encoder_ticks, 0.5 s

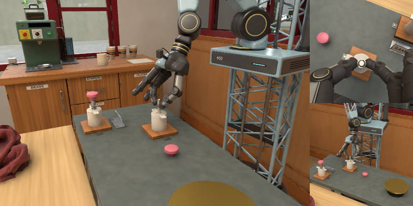R joints 31 30 42 142 45 -24 34, 594 63 118, 50 7 -86, 18 -98 3, 13, tips 0 -20 175, 30 102 174, 0 17 178, -30 95 176. Torso joints 552. Camera 1034 708 393, -51 -79 -34, -84 55 -2
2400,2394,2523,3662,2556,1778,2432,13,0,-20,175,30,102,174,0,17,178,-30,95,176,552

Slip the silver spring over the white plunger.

2400,2421,2524,3662,2537,1753,2441,0,0,-11,172,30,108,170,0,4,173,-30,95,176,552
